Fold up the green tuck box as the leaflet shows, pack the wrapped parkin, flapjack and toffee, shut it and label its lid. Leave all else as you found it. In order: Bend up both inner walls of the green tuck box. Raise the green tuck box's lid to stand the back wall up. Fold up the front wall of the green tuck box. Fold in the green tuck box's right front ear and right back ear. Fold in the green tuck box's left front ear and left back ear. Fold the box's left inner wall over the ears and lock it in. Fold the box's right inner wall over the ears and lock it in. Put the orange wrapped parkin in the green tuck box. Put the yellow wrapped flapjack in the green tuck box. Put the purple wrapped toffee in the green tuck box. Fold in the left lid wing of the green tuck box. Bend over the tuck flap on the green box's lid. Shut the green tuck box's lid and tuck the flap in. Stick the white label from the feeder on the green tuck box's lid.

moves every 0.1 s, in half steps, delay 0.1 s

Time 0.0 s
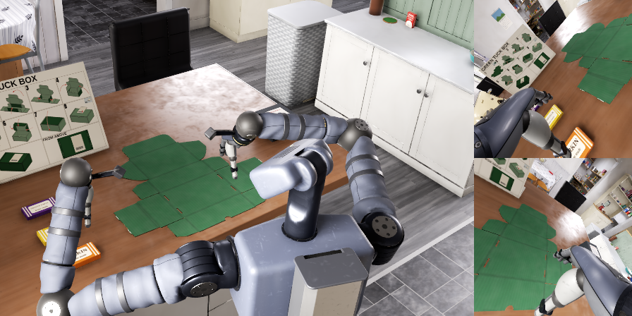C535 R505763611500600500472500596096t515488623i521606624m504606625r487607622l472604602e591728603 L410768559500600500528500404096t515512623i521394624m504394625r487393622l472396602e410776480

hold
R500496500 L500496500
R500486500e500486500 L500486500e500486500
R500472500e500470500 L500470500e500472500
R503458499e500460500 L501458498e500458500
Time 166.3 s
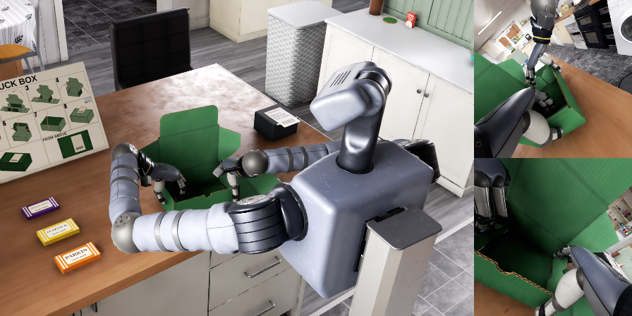C535 R505790617493599514460484590096t515489622i521607624m505610623r487605621l472603603e597748611 L463787598512599507413514453030t515475625i524430625m507430625r491459564l479461558e449743509

Rt500504502i500497501m499497501r501498500
Rt500506502i500496501m499497501l500501499
Rt500507502m499497501
Rt501509503i500495502m499495502r501497500l500501500
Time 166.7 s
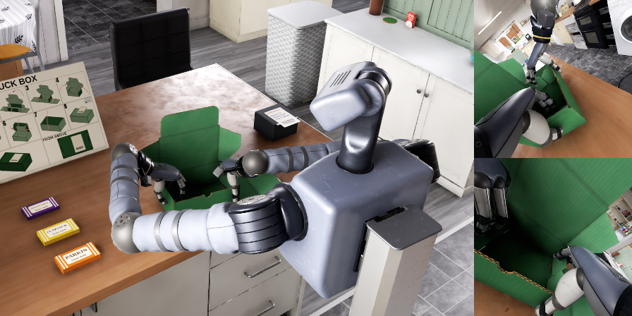C535 R505789617493599514460484590096t514492624i521603625m505607624r487603621l473599605e597748611 L463787598512599507413514453030t515475625i524430625m507430625r491459564l479461558e449743509

Rt501510503i500492502m499491501r501492500l499498501
Rt501506502i500494501l499497501
Rt501501500i500498500m499496500
Rt501498499i500502499m499500500 Lt501496499i499501500
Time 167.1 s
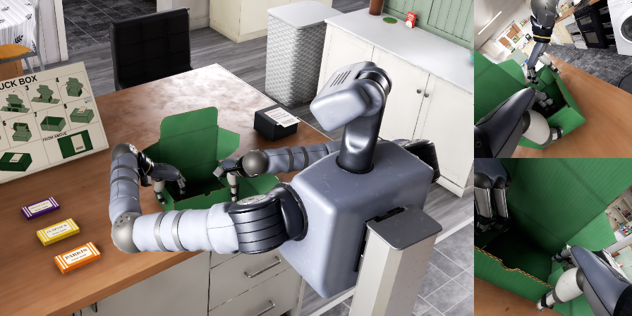C535 R505789617493599514460484590083t514499626i520595627m505599625r487598621l472596606e597748611 L463787598512599507413514453030t515475625i524430625m507430625r491459564l479461558e449743509

Rt501497499i500503499 L499502497500504500500t501486496i499505499m499504499r499500499l500500499
Rt500491498i500510498m499508500r500511500l500510495 L497502497500508500500t502476492i499510497m499509497r499500497l500500497
Rm499508499 L494502498500510500500t503473490i498514496m499512496
R502500501t500494498 L494502500500508500500t502479492r500500497
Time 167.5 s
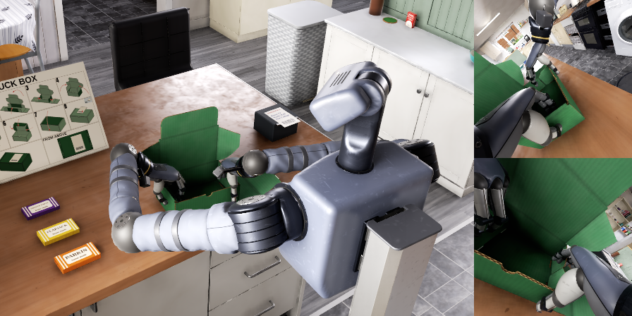C535 R505789617494599514460484590096t515492624i521603625m505603626r487603622l472601604e596748611 L463787597513599506411514456017t516466622i524434625m506434624r490459562l479461556e449742511

Rt500495498i500502499m499503499r501503499 L494504498498508499500i498514496m500510496r500499497l501499498
Rm499503499r501502499 L495502496500508500500t501481493m500509497l501499498
Li499514496m500510497r500499497l501499498
Rt500499500 L496500499499502502500t501480493i499514496l500499498
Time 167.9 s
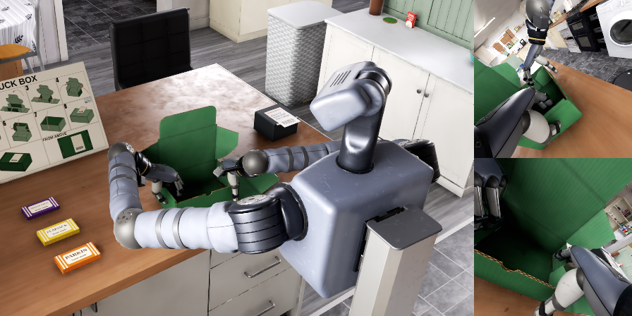C535 R505789617494599514460485590096t515487622i521604625m505607624r487609621l472605601e597748611 L462788597513599506409514461014t517464622i523434625m506436624r490458559l479460554e450742512

Rr502500500 Li499515496r500499497l500500498
Rm498501500
Rr502499500 Lt500481492m500510496l500499499
hold
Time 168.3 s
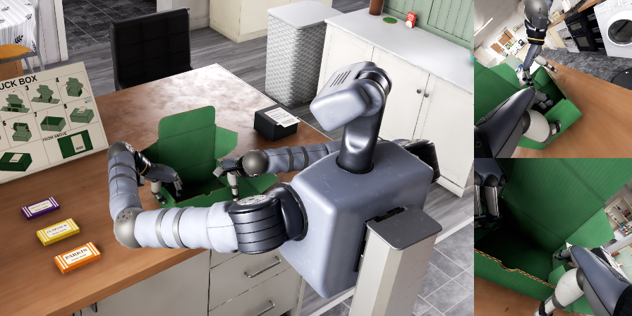C535 R505789617494599514460485590096t515486622i521604625m505608624r487610620l472605601e597748611 L461788597512599505409513462013t517464623i523435625m506437624r490458556l478459552e450742513

Rr502499501
Rr502499501
Lt500475489i498518494m499512495
Rr502498500 Lt501470485i497520492m499515493
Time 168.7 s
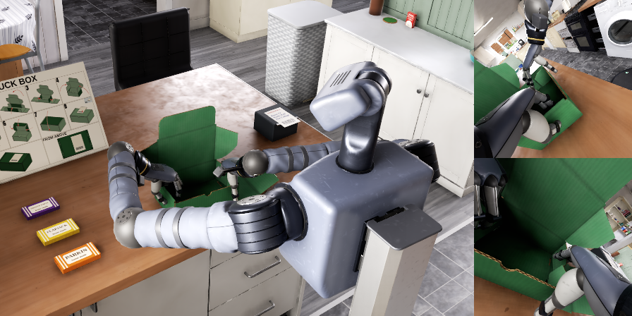C535 R505789617494599514460485590096t515486622i521604625m505608625r487609621l472605601e597748611 L461788597512599505409513462013t517464622i523435625m506437624r490457556l478458551e450742513

Lt501469485i497521492
Rm497502500 Lt502468484i497522491m500517492
Li498523491
Rr503499500 L502500501
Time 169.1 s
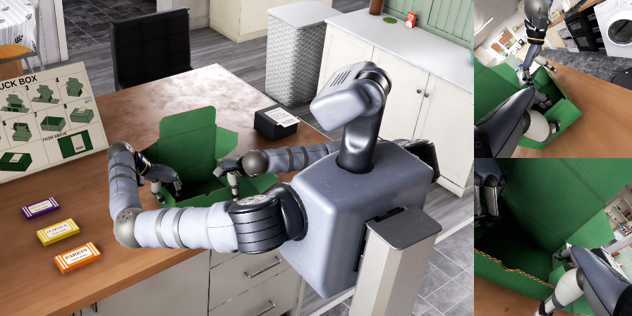C535 R505789617494599514460485590096t515486622i521604625m504608625r487608621l472605601e597748611 L461788597512599505409513462011t517462622i522436625m507438624r490457556l478458551e450742513

hold
hold
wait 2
Rm497501499 L501500498
Rr503499501 L503498497
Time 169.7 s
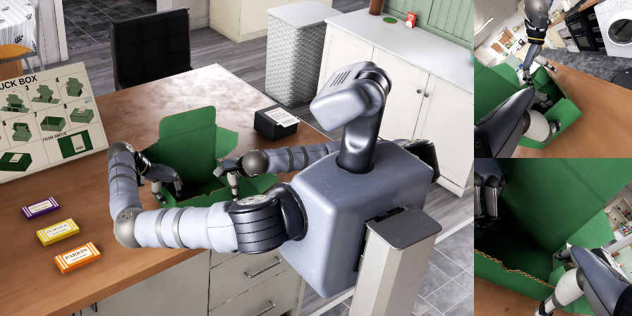C535 R505789617494599514460484590096t515486622i521604625m504608625r487608621l472605601e597748611 L461788597512599505409513461010t517462622i524436625m508438624r490457556l478458551e450742513

L504496495
Rm497502499
Lt500470484
Rm497503499 L501500498
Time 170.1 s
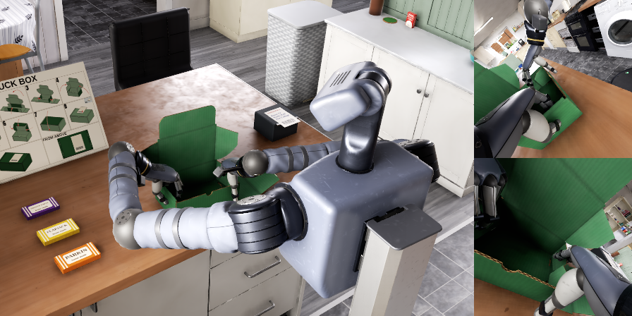C535 R505789617494599514460484590096t515486622i521604625m504607625r487608621l472605601e597748611 L462787596512599505409513461010t517462622i524436625m508438624r490457556l478458551e449742512

hold
hold
Rr503498500
Rm497504499
hold
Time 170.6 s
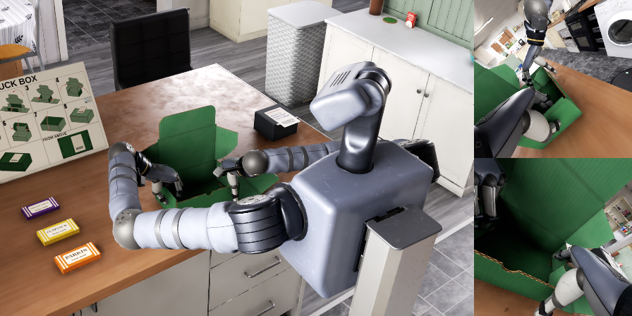C535 R505789617494599514460485590096t515486622i521604625m504607625r487608621l472605601e597748611 L462787596512599505409513461010t517462622i524436625m508438624r490457556l478458551e449742512

Rr503499500 Lt500471485m497517491
hold
hold
hold
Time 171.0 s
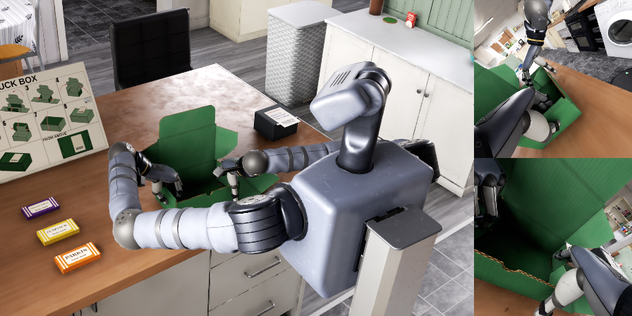C535 R505789617494599514460484590096t515486622i521604625m504608624r487609621l472605601e597748611 L462788596512599505409513461009t516462622i524436625m505439624r490457556l478458551e449742512

Rr504498500 L503506499501496498500t499477491i498517494m501513494r500499499
L503512497501490498500t498483493i498515495m501510495
L501516496500490500500t498486495i498513496m501509496
L501522496t498488496i499511496m500507497
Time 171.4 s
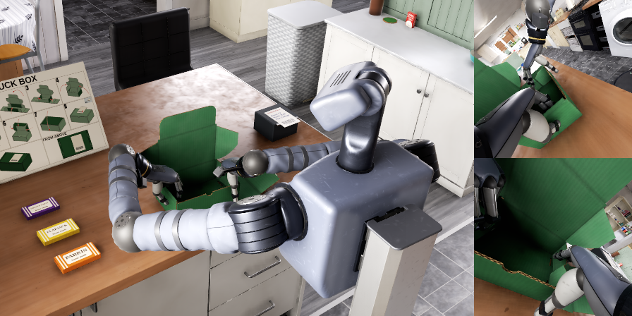C535 R505789617494599514460484590096t515486622i521604625m504608624r488609620l472605601e597748611 L462788596512599507411514457010t515463622i523437625m506438624r490457556l478458551e449743510

L501526498t498491497m500507497
L501530498t498492498i499510497m500506498
Rm496502500r503497501 L499536497t502489496i499507498m500504498
L497540497i499505499m500503499
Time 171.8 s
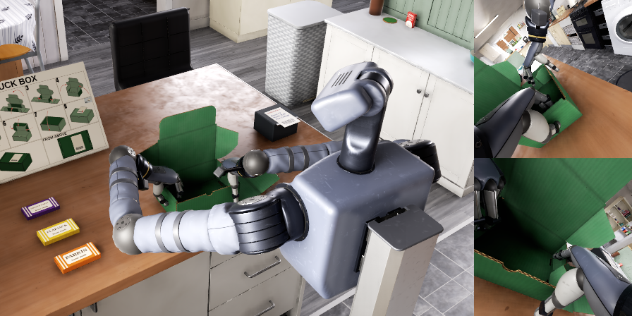C535 R506789617494599514460484590096t515486622i521604625m504609624r488609620l472605601e597748611 L462789597512599508411514457010t515465623i524440624m506441623r490456554l478458551e449744509

L498544495t502489497
L498548495
Rm496500500r503495501 L498550495m500502500
Rm496499500
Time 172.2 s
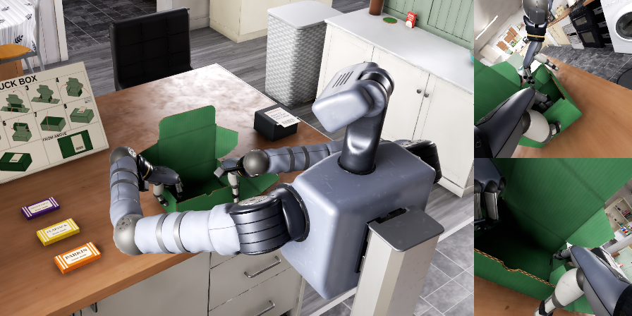C535 R506789617493599514459484590096t515486622i521604625m504610624r488610620l472605601e597748611 L463789597511599510411514457010t516466623i523440624m506441623r490457554l478458551e449744509

Lt500489497i499503499
Rm496498500r503495502
hold
Rr503495502
Rm495499500
Rr502494501
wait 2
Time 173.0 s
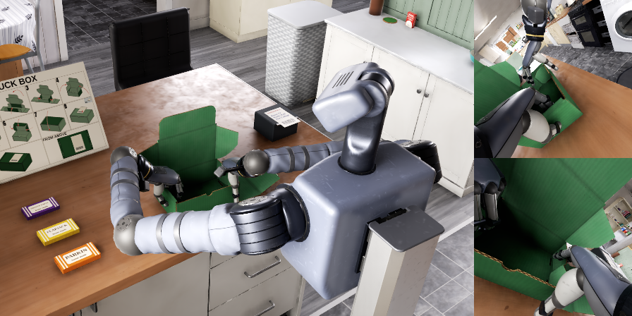C535 R506789617493599514459484590096t515486622i521604625m504608625r487608621l472605601e597748611 L463789597510599510410514458010t516466623i523440624m506442623r490457553l478458551e449744509

L496544494t502478491i499508497m499506497r500501503
Rr503495502 L496540494t504465482i498515494m499512494
L496534494t505461478i498517492m499514492
L498530495t505461478i497517493m499514493r500500502
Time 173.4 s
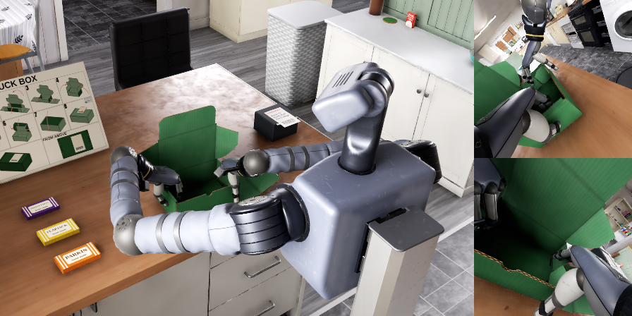C535 R506789617493599515459484590096t515486622i521604625m504608625r487608621l472605601e597748611 L462789597510599509410513458005t516464623i523443623m506445622r490457554l478458551e449744509

Rm496499499 L498526495t505461478
Rm496500499 L498522495i497516493
L498518495
Rr503496501 L498516495
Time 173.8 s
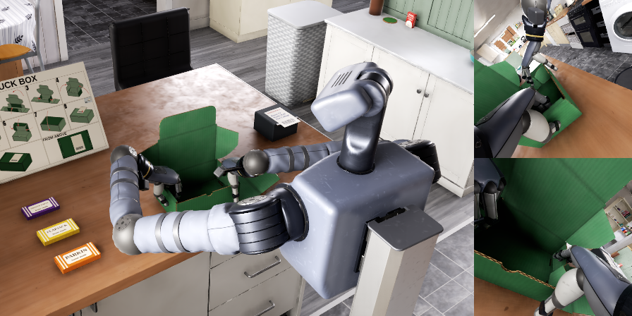C535 R506789617494599515460484590096t515486622i521604625m504606624r487608621l472605601e597748611 L462789596510599508410513458004t516464623i522444624m504445622r490456555l478458551e449744509

Rm496502500
Rm496503500
Rr504497500
Rm496503499 L499516497
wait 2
Rm496503499
L497520497t505466482i499514494m501511494
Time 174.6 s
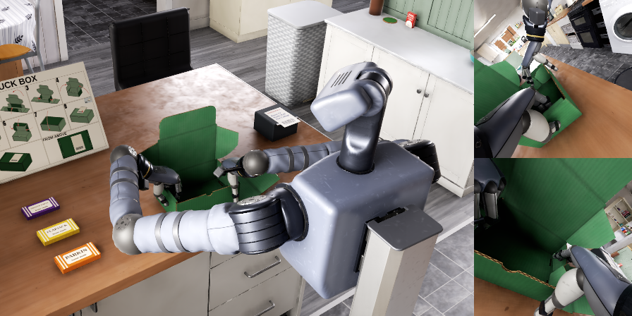C535 R505789617494599515460484590096t515486622i521604625m504607624r487608621l472605601e597748611 L462789596510599508410513458004t516464623i522444624m504445623r490456555l478458551e449744509

Rr504497501 L498524495t504469485i499512495m501509495
L498530495t504472487i499511496m501507496
Rr504497501 L498536495t503473488i499510496
L498542495t503475489i499509496m501506497
L498546495i499508497m500505497
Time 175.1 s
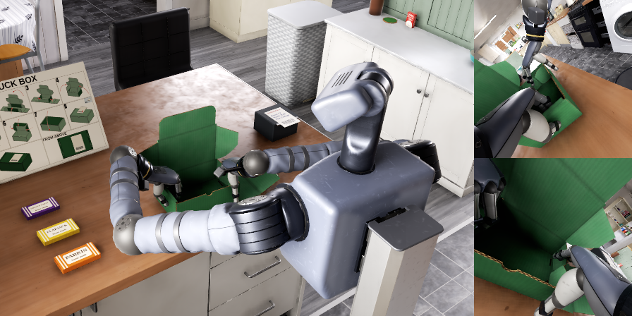C535 R506789617493599515460484590096t515486622i521604625m504608624r487609621l472605601e597748611 L462789597510599509410513458005t516464623i523444624m505445623r490456555l478458551e449744509

Rm496502500 L498550495t502476490
Rm496501500r504495501 Lt502477490i499507497
Lt502477491i499506497m500504498
hold
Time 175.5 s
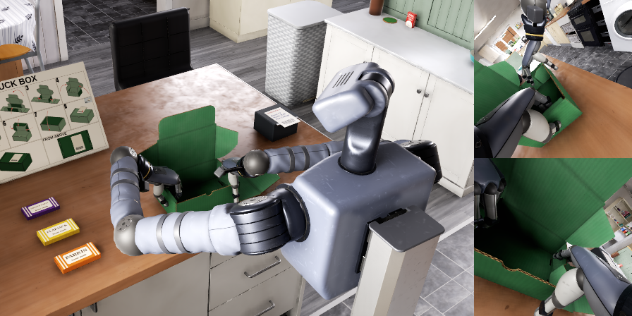C535 R506789617493599515459484590096t515486622i521604625m504610624r488610620l472605601e597748611 L462789597510599510410513458004t516464623i523445624m505446622r490456555l478458551e449744509

Rm496500500 Lm500503498
Rm496500500r504495502 Lt502478491
Rr504494502
Rm496499500
hold
Rr503494501 L498550495t501481493i499504498m500502499
L498552495t501484494i499503499m500501500
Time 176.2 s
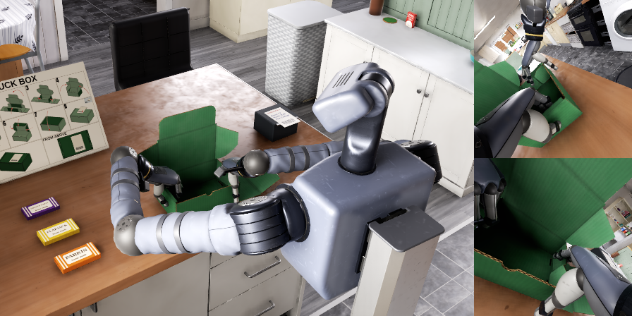C535 R506789617493599515459484590096t515486622i521604625m504608625r488609621l472605601e597748611 L462789597509599510410513458004t516465623i523445623m505446622r490456555l478458551e449744509

L498554495t500485495i500502499m501500500
Rm495499500 L498556495t500486496i500501500m500499501
Lt500487496
Lt500487496i500501500m500499500
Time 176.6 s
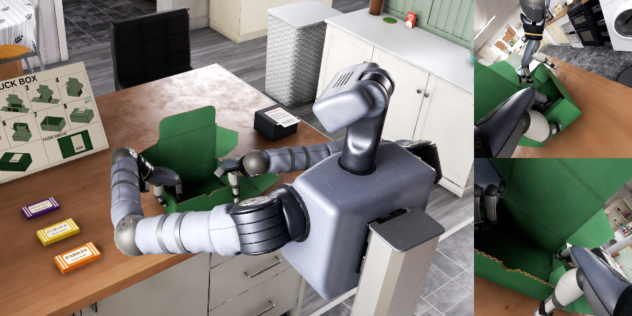C535 R506789617493599515459484590096t515486622i521604625m504608625r488608621l472605601e597748611 L462790597510599510410513458007t516466624i523444624m506445623r490456555l478458551e450744509

Lt500487496
Lt500488496
hold
Li499500500
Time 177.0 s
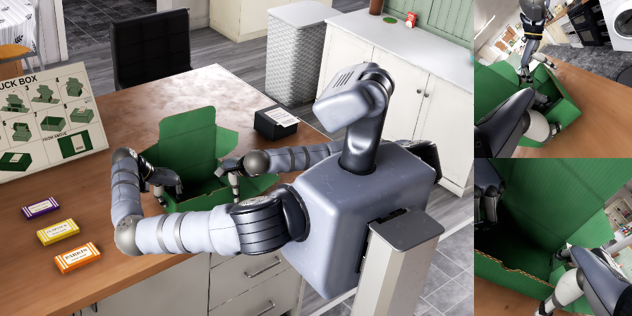C535 R506789617493599515459484590096t515486622i521604625m504607625r488608621l472605601e597748611 L463790597510599510410513458007t516466624i523444624m506444622r490456555l478458551e450744509

Rr503495502 Lt500488497m500499501
hold
Rm495500499
Rm495501499 L496550494i501500500
hold
R494502504r503495501 L496544494
R494496504 L496536494
R496492505 L496526494
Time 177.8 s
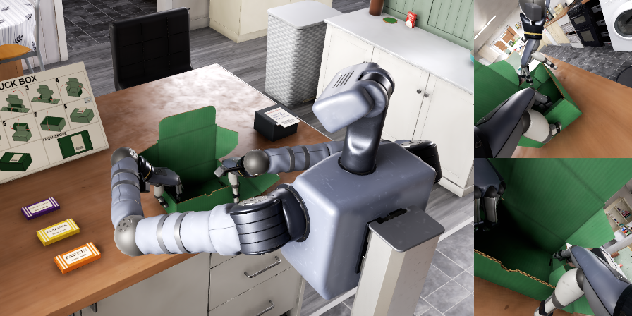C535 R506788617494599514459484590096t515486622i521605625m504607624r487608621l472605601e596748611 L462790597510599509410513458008t516466624i523444624m506443623r490456555l478458551e450744509

R497488503m495502500 L498518495e500498500
R497480503r504496501 L499512496
R499468504m495503500 L499510497
R499458502m495504499e494478511 Lt501488496i499503499m500502499
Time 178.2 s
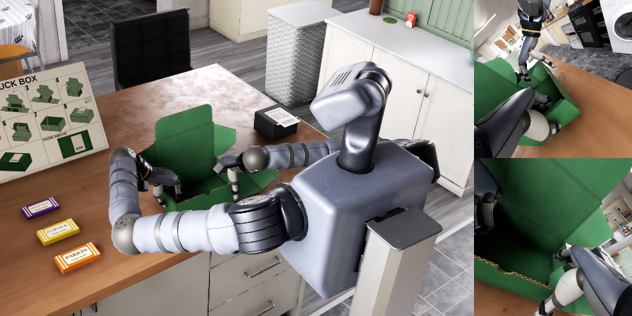C535 R505784617494599514459485590096t515486622i521605625m504606625r486608621l472605601e596746612 L462790596511599507411513457007t515465624i523443624m506443623r490456554l478458551e449743509

R501452503e493472512 Lt501489497i499504499
R501462503m494505498
R499482502r506496500
R500496500m493507498r507496500 Li499505499
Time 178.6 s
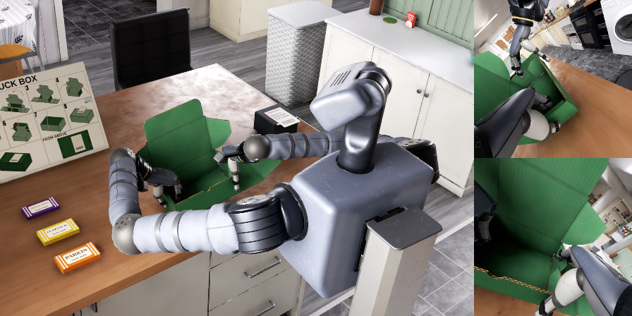C535 R505776617494599514459485590096t515486622i521605624m505605625r485609621l472605601e595742613 L462790596512599507411514457006t515463624i523442624m506443623r490457555l478458551e449744509

Lm500502500
Rm493507497r508495501
R506496502m492507497 L501506498t501495499i500503499m500501500
R512486502 L501502498t501500500i500500499m500500499
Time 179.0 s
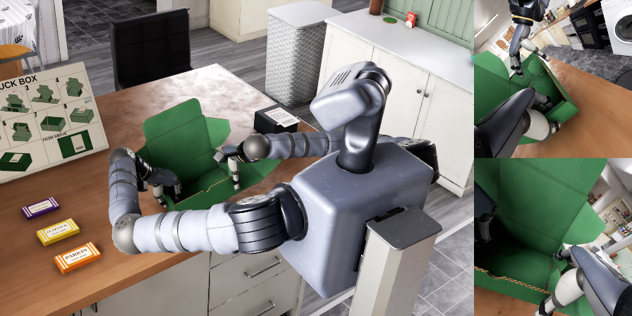C535 R506776617494599514459485590096t515486622i521605624m505606625r485610620l472605601e595742613 L462790596512599507411514457006t515464624i523442625m506443624r490457555l478458551e449744509

R518476502m492508497r509493502 L501498498t500501500i500498500m500499500
R522472504m491508497 L501490498t500503500i500497500m500497500
R530470507m491509497r510491502 L503472499t500504500i500496500m500496500
R541468511r509489503 L504452501500498500500t500509500i500492500m500491500r500501502l500501501
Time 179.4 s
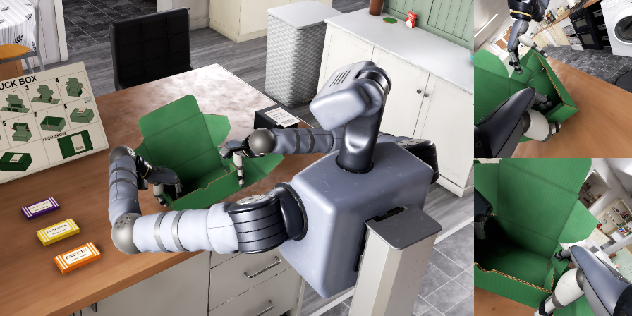C535 R510771618494599514459485590096t515486622i521605624m505605625r487612619l472605601e599740615 L462787596512599506411514456013t515466624i523439625m506439624r490457556l478458551e449743509

R546470515500496500500m491510497 L507442505500490500500t500509500i500490500m500490501r500502504l500500503
R546476521500492500500m491511497r508488503 L512446507500480500500i501491500m500491501r500503505l500501504
R537482522498486499500m491511497 L518460509500468500500i501495500m500495500r500501506
R527492520498480499500r507488503 L519476511500456500500m500498500r500501505l501503504
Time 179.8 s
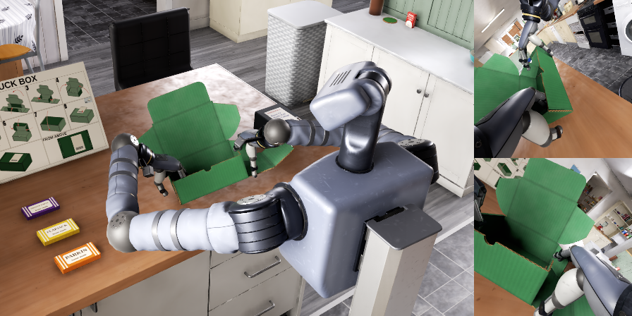C535 R519765622493599513453485587096t515486622i521605624m504606625r488611620l472605601e610737618 L465776598511599508418513444033t515475624i524428625m507425625r490460561l478459555e446740506

R520498520498478499500m491511496 L521488512500450500500i500500501r500500506l501502503e488498464
R518500519498476499500m491510496r507488503 L522494515500448500500i500501500m500503500l501501503e488496468
R518500519498476499500r507488503 L524494515500448500500i500503500r499500504
R520500520498476499500e544478501 L525492513500448500500m499504500l500500501
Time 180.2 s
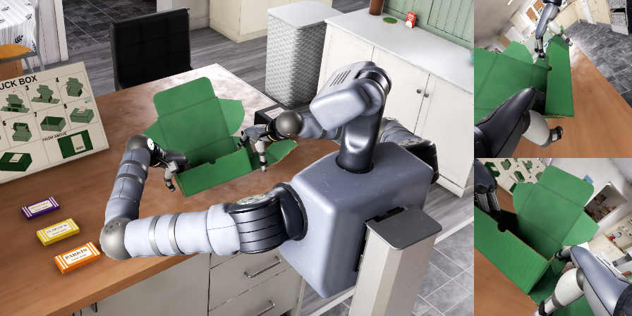C535 R523765626493599510438487578096t516486622i521605624m503609624r489609621l472605601e621734618 L469774601507599510444513418033t515475624i524429625m507425626r490460567l479461559e444740500

R520498520498476499500t499501500m493508497r506489502e545478499 L525490513502448501500m499504499l500500501
R520500520498476499500 L522492515502448501500m499505499
R518502519498476499500t498502500m494505498r505491501 L522492515501448498500m500506499r500500499
R518500521498476499500m495503499r504493501 L522492515501448498500
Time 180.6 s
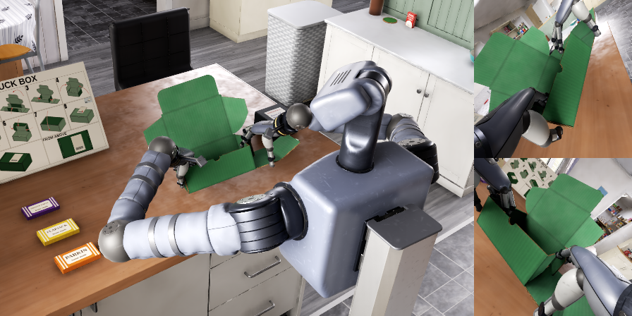C535 R527765630492599508425489565096t516486622i521605624m502613623r489604622l472605601e630730618 L474772604503599513479513403032t514476624i524430625m506428626r490460568l479461560e444740499

R518498521496476499500m496501499r504495501 L522492515500448500500m500503499r500500498
R518500519496476499500i501503499m496500500r504497500 L522492516500448500500t504492499i500502500r500500497l500500499
R516500514498482499500m497499500r503499500 L517492512502458501500t506487498i499505499m499505498l501500497
R509500505500492500500m498497501r502501500 L508494507t509484497i499506499m498506498r500500497
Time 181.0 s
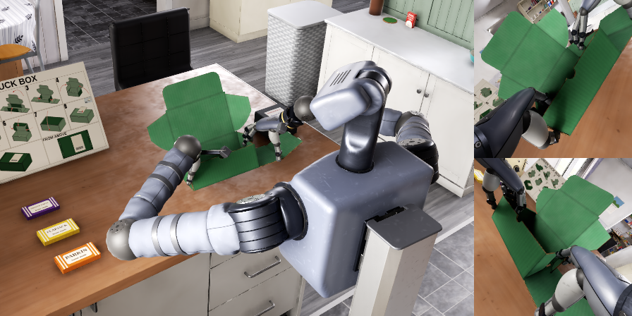C535 R531765635492600504415491552096t514487622i521608623m501614623r490601622l472605601e636728617 L479771607498599514512514402034t504478623i524432625m509427625r490460566l479461558e448744505

Rt501499500i501500500m498496501r502502499 L499498502500492500500r500500497l501499497
Ri501499500m499495501r501504499 Lt512486499r500500497
Ri501498500m499494501r501505499 Lt512488499i500499500r500500497l500500498
R498510495501498503500m500493501r501506499 L498506495501494504500t512489499r500500497l500500498
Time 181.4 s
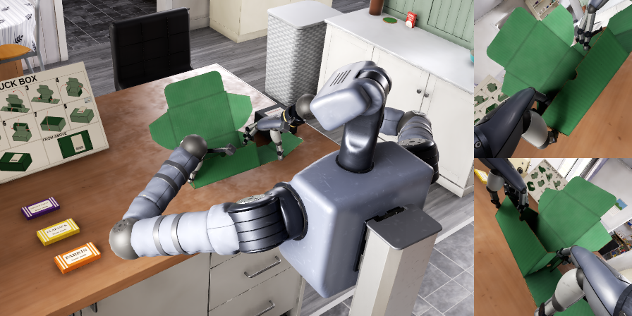C535 R531765635492600505415491551096t515486622i521608623m502613623r490603622l472605601e636728617 L479771607498599514514514402030t503477623i523436624m509427625r490460562l479460555e448744506

R493528491505494508500i500498500m500492502r500507498 L497518484505492510500t512491500m497507499l500500498
R490540486509492512500i500497501m500492502r500507498 L496526475510490514500t512492500i500498501m497506499r500499497l500499498
R490544481510490512500i500496502m500493502 L495528473511488517500
R489544483510490512500i500496502r501505498 L493528472511488517500t511493500m498505499
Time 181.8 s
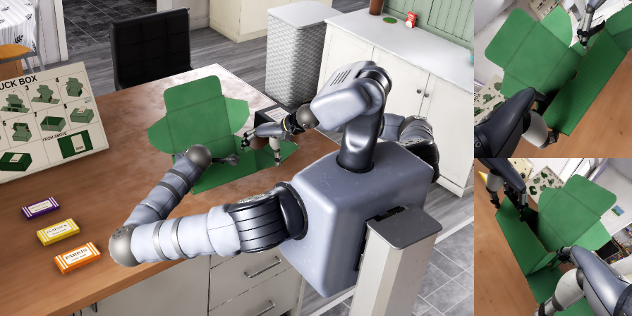C535 R529772633485598509413483546096t515486622i521608623m503608625r488607621l472605601e638732615 L478775603488597519518521404032t504478624i523434625m508427626r490460559l478460553e448748500

R488546485508492514500i501497501r501505498 L495528473509488516500t511494500i500499500r500499500l500500501
R488546487508492514500i501498501 L496530475509488516500m498504499r500499502l501500502
R486546486509490512500m500497500 L496532475512488515500t511495500i501499500l501501503
R488544485509492512500i501499501m500498500r501503499 L496530477510488514500r500500503
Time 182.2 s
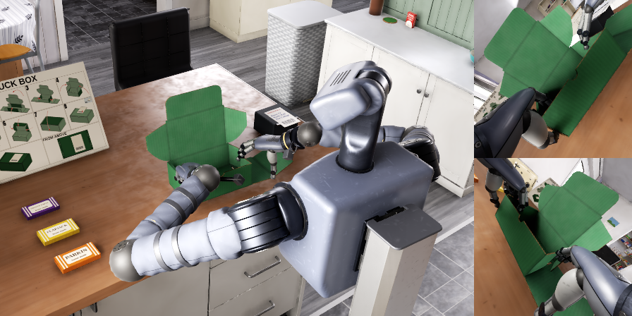C535 R526781631476596514412472539096t515486622i521608623m504606625r488609620l472605601e639739612 L476782598475593526521531407034t504479624i523433625m508428625r490459560l479460555e450753494

R490538486507494509500r500503499 L496526482509490512500t511493500
R493530489 L498522489505492508500t511490500i500501500m498504499r500500501
R496524494502496501500m499500500r500502499 L499520496t511487499i499502499m498505499r500500498l500499499
R499520497500498500500i501497501r501501499 L500518500l500499498
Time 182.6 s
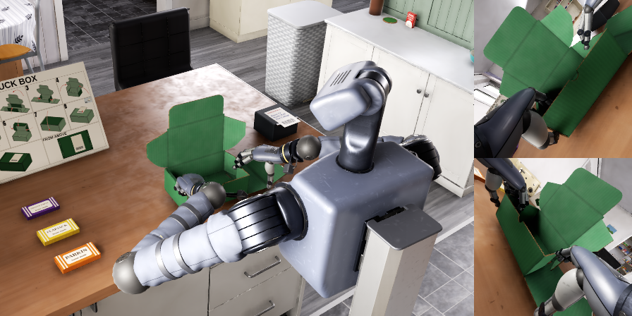C535 R524788629472595516412468535096t515486622i521608623m504605625r487610620l472605601e640743610 L476787595468590528522536409033t504479624i524434625m508428625r490459562l479460556e452756491

R501518498499500497500i501496501m499501500r501500500 L499516502t511489499i500501500r500500497
R501516496499500497500 L500514500m498505499r500499498l500499498
R501516496499500497500m499501500 L500516500t511490500e501502503
R499514496m500502500r501499500e497498503 L500512500t511491500i500499500m498504499
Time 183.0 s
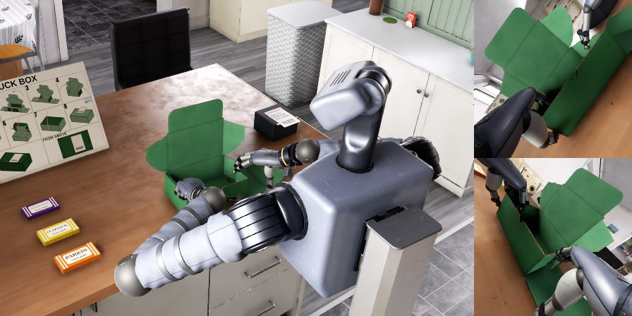C535 R524791629473595515412469536096t515486622i521607623m504606625r487610620l472605601e639744609 L476790595468590528522536409032t504479624i524434625m508428626r490458559l478459553e453757490

Ri501498501e497496503 Lt511493500l500501501
R501504498 L497502501t511494500i500498500r500501501
Rr501499501 Lm498503499r500501502l501501502
Rr501498501 Lt511494500r500501503l501501502
L500502500t511495500i500498500
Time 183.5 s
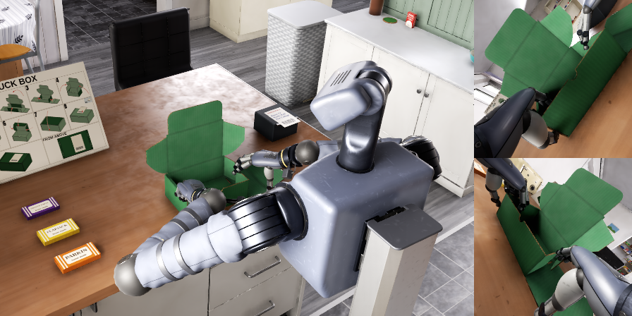C535 R524791629473595515412469536096t515486622i521609623m504608625r488609621l472605601e639744610 L476791595468590528522536409034t504479623i524432625m508428625r490459561l479460555e452757490

Ri501495502m499500499 L502500501t511500501i500495501m499499500r500500502l500500502
L504500501t511504501i500491501m499495500r500500503l500500504
Rr500499500 L506498502t511505501i500491500m499494500
Ri501495502m499501500 L506498500t511504501m498494500l500500502
Ri501495502 L506498500r500500502l500500501
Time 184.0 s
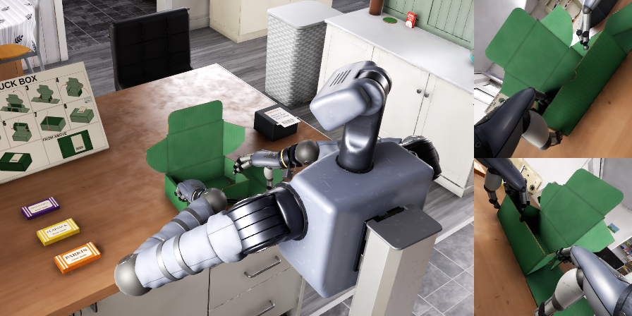C535 R524791629473595515412469536096t515486622i521608623m504608624r488607621l472605601e639744609 L476791595468591528523536410045t514483624i524423625m508423625r490459564l479461559e453757491

Rr500501500 L506490500t501501500m498498500r500500503
Ri501494502r500502500 L506474502t499500500r500501503
L503458503
L503448503m500501500r499500500
